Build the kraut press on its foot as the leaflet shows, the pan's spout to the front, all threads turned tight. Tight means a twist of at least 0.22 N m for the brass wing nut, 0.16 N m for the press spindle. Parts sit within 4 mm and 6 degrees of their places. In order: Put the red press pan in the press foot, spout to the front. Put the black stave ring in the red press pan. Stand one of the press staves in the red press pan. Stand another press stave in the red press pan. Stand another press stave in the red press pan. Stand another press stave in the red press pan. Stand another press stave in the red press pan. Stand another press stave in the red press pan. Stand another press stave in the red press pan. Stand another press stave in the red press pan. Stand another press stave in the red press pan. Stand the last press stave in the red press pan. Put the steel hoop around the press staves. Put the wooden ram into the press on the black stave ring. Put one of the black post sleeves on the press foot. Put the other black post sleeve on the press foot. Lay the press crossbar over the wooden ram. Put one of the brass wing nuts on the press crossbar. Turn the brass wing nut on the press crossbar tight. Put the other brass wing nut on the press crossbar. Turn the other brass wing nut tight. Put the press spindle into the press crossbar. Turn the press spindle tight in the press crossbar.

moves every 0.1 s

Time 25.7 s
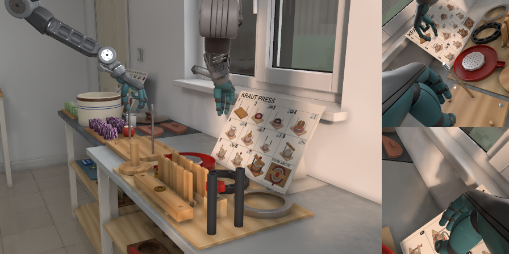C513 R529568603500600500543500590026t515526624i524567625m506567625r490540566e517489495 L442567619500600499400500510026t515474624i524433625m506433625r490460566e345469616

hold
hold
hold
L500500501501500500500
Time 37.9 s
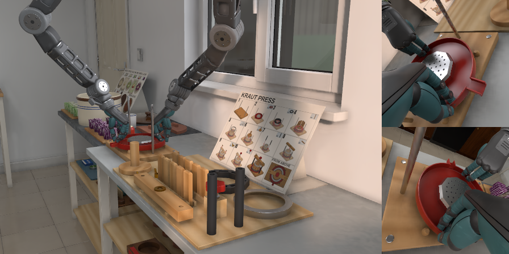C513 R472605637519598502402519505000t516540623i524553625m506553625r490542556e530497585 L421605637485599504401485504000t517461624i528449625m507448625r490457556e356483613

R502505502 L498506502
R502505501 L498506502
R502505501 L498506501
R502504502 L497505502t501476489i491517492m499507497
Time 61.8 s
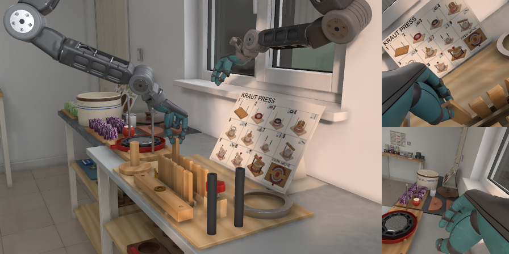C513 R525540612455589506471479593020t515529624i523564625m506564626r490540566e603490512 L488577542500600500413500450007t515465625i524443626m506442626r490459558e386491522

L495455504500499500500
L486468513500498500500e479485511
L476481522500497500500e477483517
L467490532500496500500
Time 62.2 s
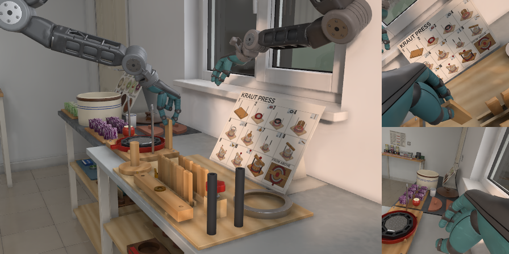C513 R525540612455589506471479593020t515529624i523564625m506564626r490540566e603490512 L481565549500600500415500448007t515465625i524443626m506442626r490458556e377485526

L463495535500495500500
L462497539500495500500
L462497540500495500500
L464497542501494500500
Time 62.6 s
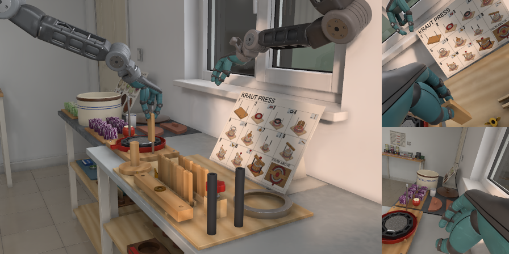C513 R525540612455589506471479593020t515529624i523564625m506564626r490540566e603490512 L465564565500600500419500441007t515465625i524443626m506442626r490458556e366475534

L466499542500494500500
L469503544500495500500
L470507546500495500500
L473511546500495500500
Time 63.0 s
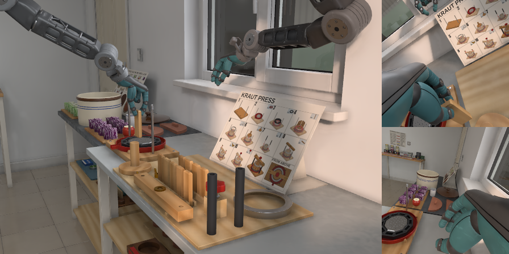C513 R525540612455589506471479593020t515529624i523564625m506564626r490540566e603490512 L451566583500600500424500435007t515465625i524443626m506442626r490458556e362467542

L475513547501495500500
L478514548501495500500
L479514548500495500500
L482514549500495500500
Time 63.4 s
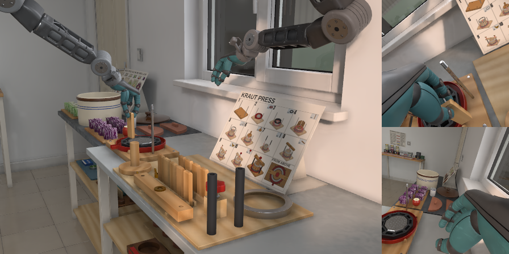C513 R525540612455589506471480593020t515529624i523564625m506564626r490540566e603490512 L442572604501600500429500430007t515465625i524443626m506442626r490458556e363467550

L483514549500495500500
L486513546500495500500
L487512540500496500500
L492513526500497500500
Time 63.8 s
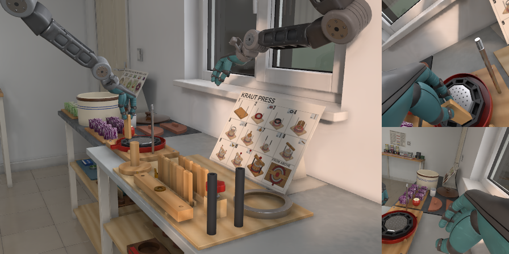C513 R525540612455589506471480593020t515529624i523564625m506564626r490540566e603490512 L436577622501600500433500425007t515465625i524443626m506442626r490458556e367470559

L496513513
L499509503
hold
hold
L500500500
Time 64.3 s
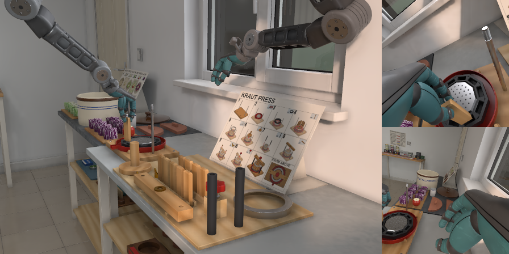C513 R525540612455589506471480593020t515529624i523564625m506564626r490540566e603490512 L435580623501600500434500425007t515465625i524443626m506442626r490458556e369472561

hold
L500502500501499501500
L501503500501498501500
L501505499500498500500
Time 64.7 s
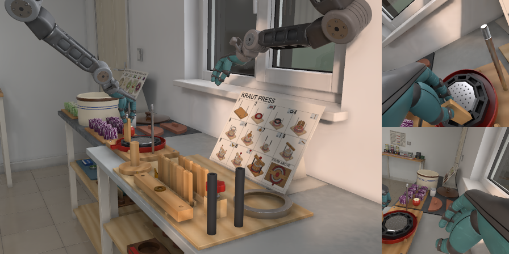C513 R525540612455589506471480593020t515529624i523564625m506564626r490540566e603490512 L435581623500600501435501424007t515465625i524443626m506442626r490458556e370473560

L500504500
L500505500t502484494r500499500
L501505500
L501505500
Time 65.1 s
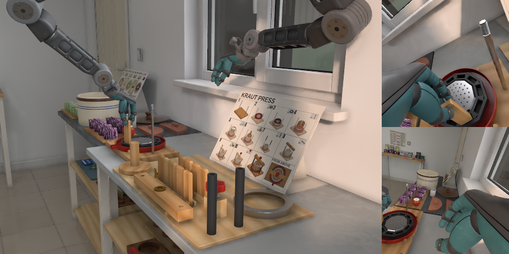C513 R525540612455589506471480593020t515529624i523564625m506564626r490540566e603490512 L436584623500600501436500424007t515465625i524443626m506442626r490457556e371475560

L500505500
L500505500
L500505500
L499505500
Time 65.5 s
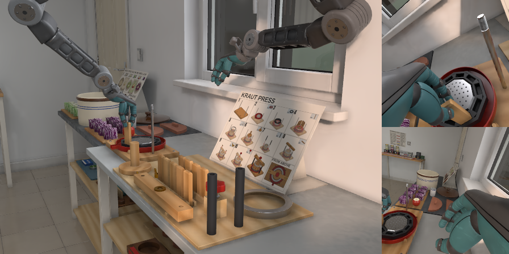C513 R525540612455589506471480593020t515529624i523564625m506564626r490540566e603490512 L436586623500600501436501424007t515465625i524443626m506442626r490457556e372476560

L499505500
L500505500
L501505500
L500504500
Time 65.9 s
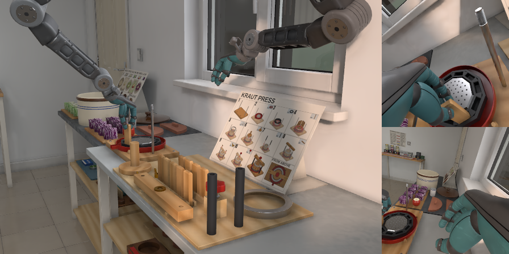C513 R525540612455589506471480593020t515529624i523564625m506564626r490540566e603490512 L436588623500600501436501424007t515465624i524443626m506442626r490457556e373477560

L500503500
L499503499
L500500500
L499500499i498510496
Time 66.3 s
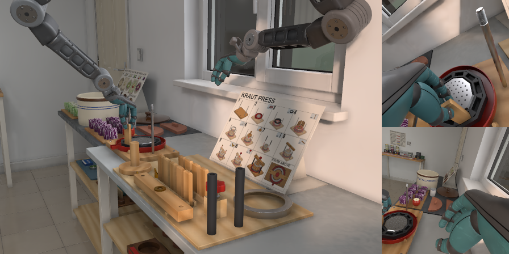C513 R525540612455589506471480593020t515529624i523564625m506564626r490540566e603490512 L436588624500600501436501424007t515465624i524443626m506442626r490457556e373477560

hold
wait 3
Lt502488497i499507498m500505498
Lt501496499i500502499m500502499
Lt500501500i500499500m500499500
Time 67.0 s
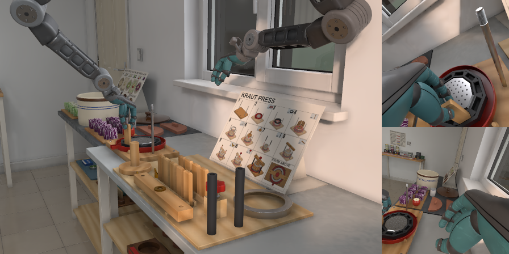C513 R525540612455589506471480593020t515529624i523564625m506564626r490540566e603490512 L435588624500600501436501424008t515466625i524443626m506442626r490457556e373477560

Lt500503500i500497500m500497500
Lt500504500i500495500m500495500
Lt500509500i500490500m500490500r500502504
Lt500506500i500492500m500493500r500501505
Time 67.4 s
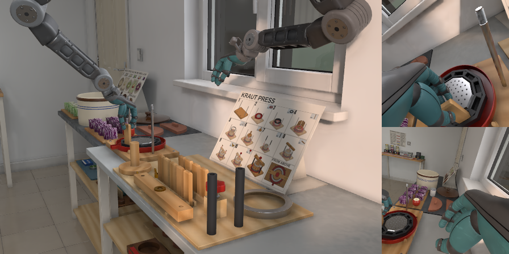C513 R525540612455589506471480593020t515529624i523564625m506564626r490540566e603490512 L435588623500600501436500424023t515473625i524435626m506434626r490458558e373477560

Lr500501505
Li500499500r500501505
Lr500501505
L500499500t500499500
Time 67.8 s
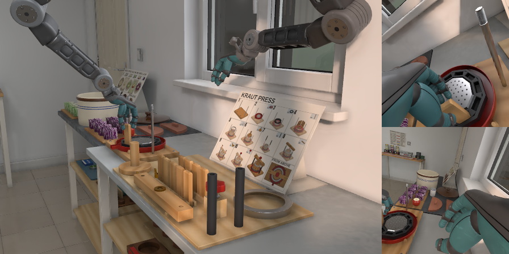C513 R525540612455589506471480593020t515529624i523564625m506564626r490540566e603490512 L435588623500600501436501424027t515475625i524432626m506433626r490459565e373477560

L500492499m501500500
L501484497t500500499i500499500m501499500
L504476489500501500500t500501500
L510472479500503500500t500501500
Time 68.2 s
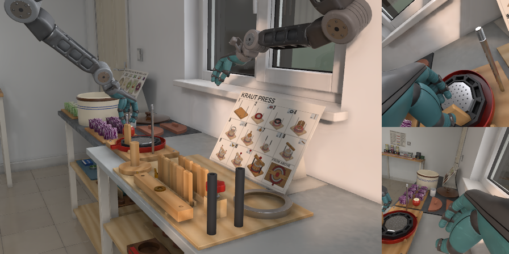C513 R525540612455589506471480593020t515529624i523564625m506564626r490540566e603490512 L437580620500600501435501424028t515474624i524432626m507432626r490459566e370474558

L515474465500504500500
L520480457500505500500
L522486451500505500500
L523489451500506500500
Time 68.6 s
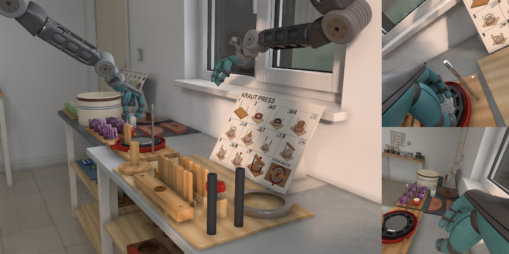C513 R525540612455589506471480593020t515529624i523564625m506564626r490540566e603490512 L445572602500600501430501429028t515475625i524431626m507432626r490459566e365471549

L523496450499506500500
L523502451499506500500
L523507450500506500500
L523509449500506500500
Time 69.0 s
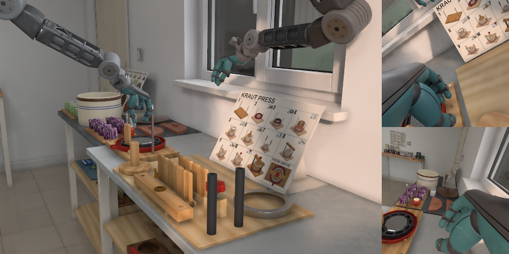C513 R525540612455589506471480593020t515529624i523564625m506564626r490540566e603490512 L455573581500600501424500436028t515475625i524431626m507432626r490459566e366474540

L523510449499506500500e509512477
L523509450499506500500e510512477
L523509451500506500500e512512475
L523509449500506500500e513511473
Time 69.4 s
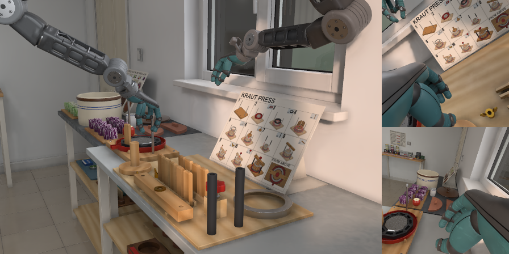C513 R525540612455589506471480593020t515529624i523564625m506564626r490540566e603490512 L465576560500600500418500443028t515475625i524431626m507432626r490459566e370479529

L523509450500505500500e515510473
L522510451500505500500e516510473
L521509454500505500500e516509475
L518509461500505500500e514507478
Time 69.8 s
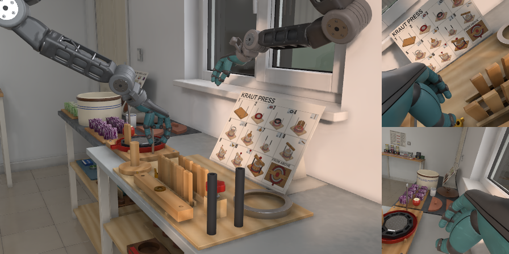C513 R525540612455589506471480593020t515529624i523564625m506564626r490540566e603490512 L474580541500600501414500449028t515475625i524431626m507432626r490459566e377483518

L512510474e512506485
L505512487499502500500e509505492
L501508496e505503497
L500503500e502501500
